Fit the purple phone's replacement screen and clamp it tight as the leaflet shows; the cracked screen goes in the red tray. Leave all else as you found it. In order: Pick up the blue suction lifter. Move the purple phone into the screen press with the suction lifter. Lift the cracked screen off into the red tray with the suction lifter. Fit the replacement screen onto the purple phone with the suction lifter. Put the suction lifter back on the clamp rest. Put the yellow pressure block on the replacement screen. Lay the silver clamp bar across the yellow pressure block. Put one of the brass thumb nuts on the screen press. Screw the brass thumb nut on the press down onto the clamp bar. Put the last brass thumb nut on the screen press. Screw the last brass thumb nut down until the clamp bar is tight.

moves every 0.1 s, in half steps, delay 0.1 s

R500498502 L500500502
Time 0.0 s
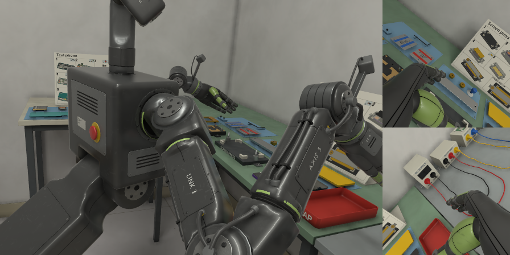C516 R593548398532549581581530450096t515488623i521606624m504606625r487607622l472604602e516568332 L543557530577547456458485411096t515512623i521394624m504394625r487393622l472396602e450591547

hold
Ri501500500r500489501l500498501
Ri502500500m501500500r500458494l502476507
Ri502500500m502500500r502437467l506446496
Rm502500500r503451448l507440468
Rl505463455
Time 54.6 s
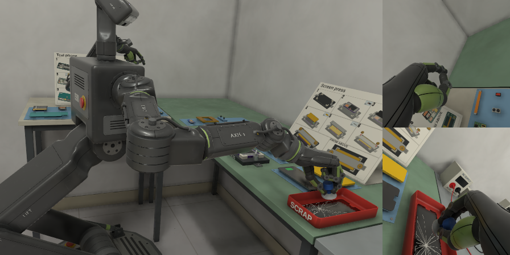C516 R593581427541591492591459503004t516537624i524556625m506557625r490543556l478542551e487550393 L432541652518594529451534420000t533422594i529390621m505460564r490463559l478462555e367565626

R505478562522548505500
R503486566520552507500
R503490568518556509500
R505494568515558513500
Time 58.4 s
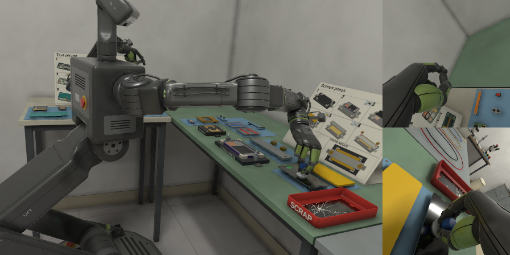C516 R595588469486598484524488404004t516536624i524555625m507557625r490543556l478542551e542530449 L432541652518594529450534420000t533422594i529390621m505460564r490463559l478462555e367566626

R498480500
hold
R500496500
hold
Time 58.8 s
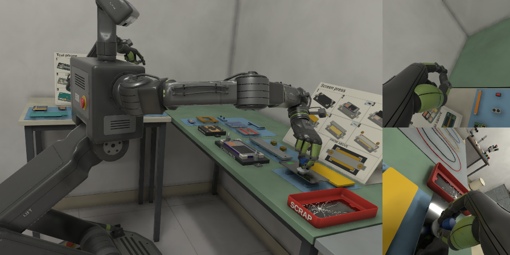C516 R595586469486598484524488404004t516536624i524555625m507557625r490543556l478542551e542530449 L432541652518594529450534420000t533422594i529390621m505460564r490463559l478462555e367565626

hold
R500486500t502517494m498489495
R498474500
R494460504502490496500e491476484
R488454509502478492500e485464473
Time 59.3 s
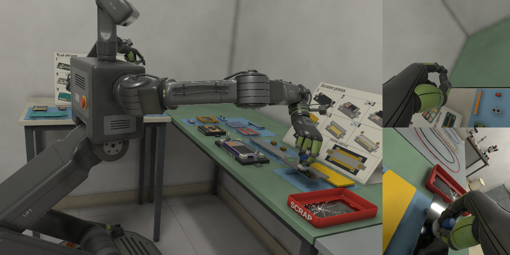C516 R595581470487598484527488404004t516536624i523555625m506556625r490543556l478542551e541527448 L432541652518594529450534420000t533422594i529390621m505460564r490463559l478462555e367565626

R483462515503462486500e478464457
R477480521505450482500e475480443
R473490525505444480500
R473492525505440480500
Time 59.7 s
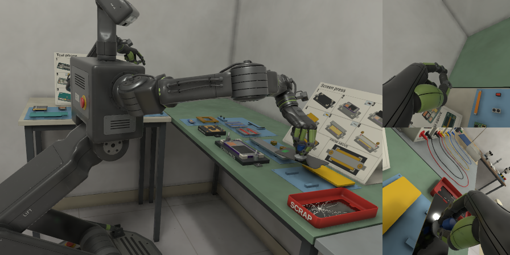C516 R591576474505599486555485418004t516536624i523555625m506556625r490543556l478542551e536522437 L432541652518594529451534420000t533422594i529390621m505460564r490463559l478462555e367565625

R471494527505438480500
R471494527503438482500
R471494529501436484500
R473494529499436488500
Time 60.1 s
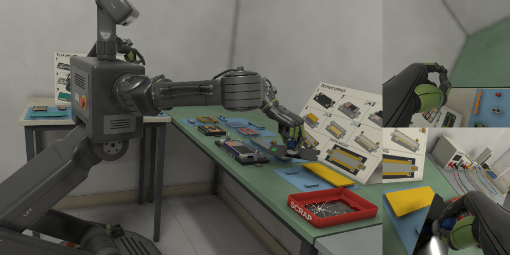C516 R586575481524597495584477451004t516536624i523555625m506556625r490543556l478542551e529527423 L432541652518594529450534420000t533422594i529390621m505460564r490463559l478462555e367566625

R473496529496436490500
R473498529494436492500
R473498531492436492500t500517494
R473498531488436495500
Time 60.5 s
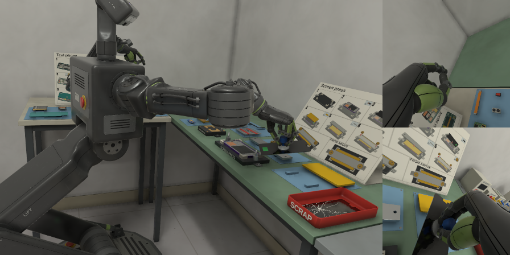C516 R580574488531595504595470496004t516536624i523555625m506556625r490543556l478542551e522534413 L432541652518594529451534420000t533422594i529390621m505460564r490463559l478462555e367566625

R475498531486436497500
R475500531484436499500
R475500531484436499500
R476502533484436499500
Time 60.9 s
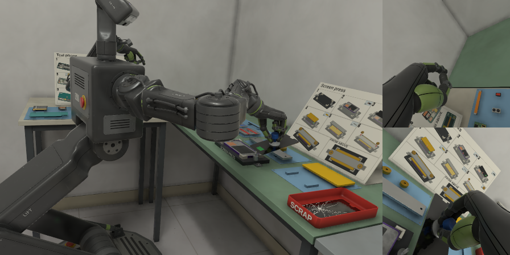C516 R574574495530595507585470543004t516536624i523555625m506556625r490543556l478542551e516539407 L432541652518594529451534420000t533422594i529390621m505460564r490463559l478462555e367566625

R476504533486438499500
R476502533486436499500
R476502533486436499500
R476504533486436499500
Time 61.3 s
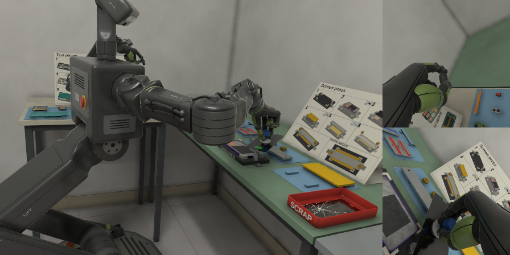C516 R569574502527596511555476580004t516536624i523555625m506556625r490543556l478542551e516539407 L432541652518594529451534420000t533422594i529390621m505460564r490463559l478462555e367566625

R476506533488434499500
R476508533490434500500
R476508533490434502500e525470527
R475508531490436502500
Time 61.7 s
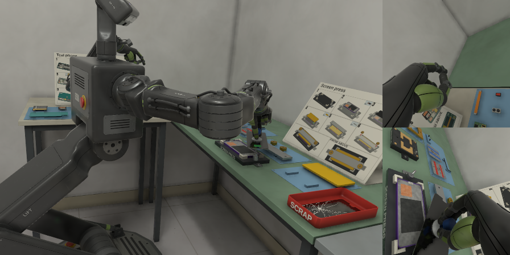C516 R563576509521597515512483598004t516536624i523555625m506556625r490543556l478542551e520535411 L432541652518594529451534420000t533422594i529390621m505460564r490463559l478462555e367566625

R481504527492444500500
R483508523492454500500
R489512515496472500500
R494516506498486502500
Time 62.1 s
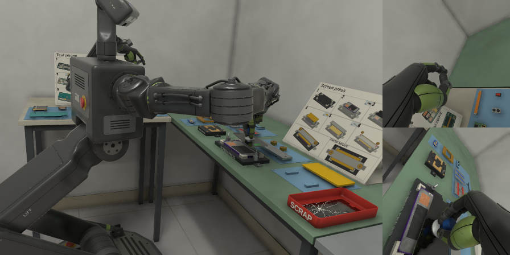C516 R559578514516597516479488597004t516536624i523555625m506556625r490543556l478542551e526531418 L432541652518594529451534420000t533422594i529390621m505460564r490463559l478462555e367565626

R498512502
R500504500500498500500
hold
hold
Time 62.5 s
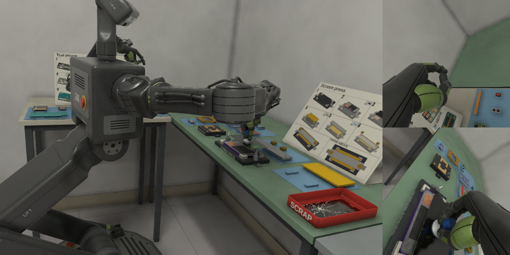C516 R559580514515598516477488597004t516536624i523555625m506556625r490543556l478542551e526532418 L432541652518594529451534420000t533422594i529390621m505460564r490463559l478462555e367565626

R494498506
R489498515498498502500
R483502525496494502500
R479508529496492502500
R483520523
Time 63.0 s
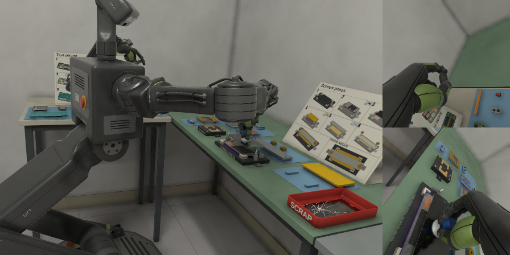C516 R556580518513598515474489596004t516536624i523555625m506556625r490543556l478542551e529530422 L432541652518594529451534420000t533422594i529390621m505460564r490463559l478462555e367565626

R492530510
R498530502
R500524498
R500516498
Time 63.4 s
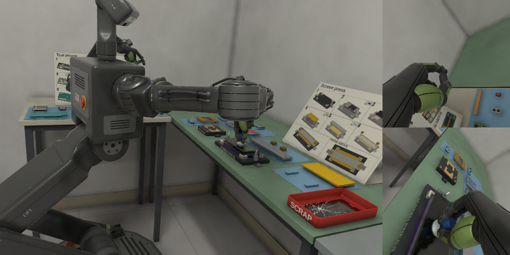C516 R555586520513598514473490596004t516536624i523555625m506556625r490543556l478542551e530531423 L432541652518594529451534420000t533422594i529390621m505460564r490463559l478462555e367566626

R500510500
R500504500
Rt499517494
hold
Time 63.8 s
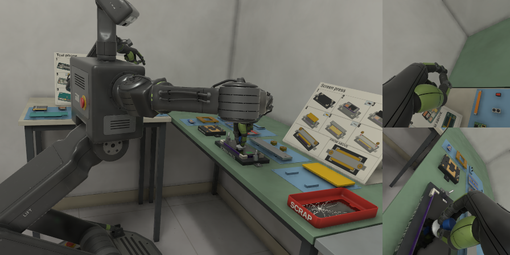C516 R555588520513598514473489596004t516536624i523555625m505556625r490543556l478542551e530532423 L432541652518594529451534420000t533422594i529390621m505460564r490463559l478462555e367566626

hold
hold
hold
R502500500
hold
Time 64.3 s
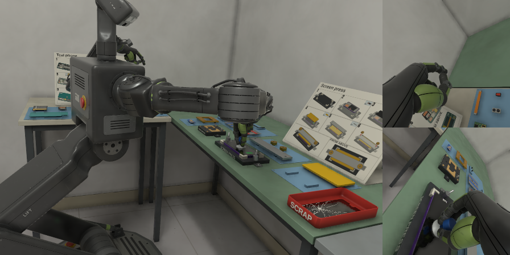C516 R555588520513598514473489596004t515536624i523555625m505556625r490543556l478542551e530532423 L432541652518594529451534420000t533422594i529390621m505460564r490463559l478462555e367566626

hold
hold
R500498500
R498496500500502500500
R498498500e498492498
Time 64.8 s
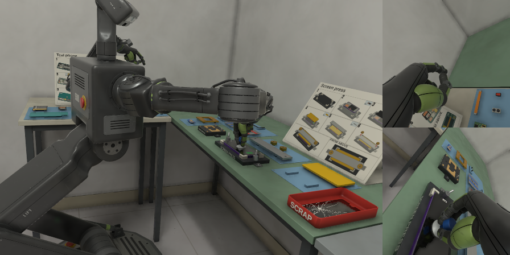C516 R554588520513598514474489596004t515536624i523555625m505556625r490543556l478542551e530532423 L432541652518594529451534420000t533422594i529390621m505460564r490463559l478462555e367566626

R500502500
hold
hold
R500498500500502500500
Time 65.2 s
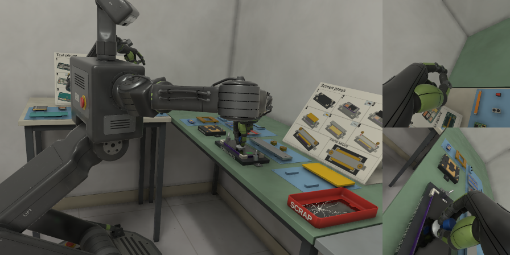C516 R554588520513598515474489596004t515536624i523555625m505556625r490543556l478542551e530531423 L432541652518594529451534420000t533422594i529390621m505460564r490463559l478462555e367566626

R500496498
R500498498500502500500
R500502500
hold
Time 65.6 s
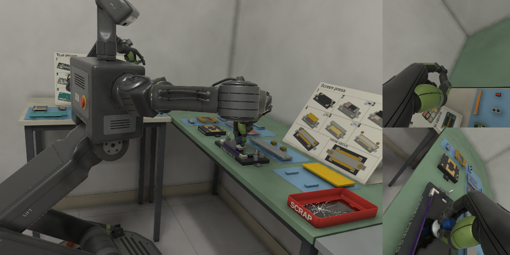C516 R554588520513598514475489596004t515536624i523555625m505556625r490543556l478542551e530531423 L432541652518594529451534420000t533422594i529390621m505460564r490463559l478462555e367566625

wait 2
R502506500
R502512500
R502518498
R502524498
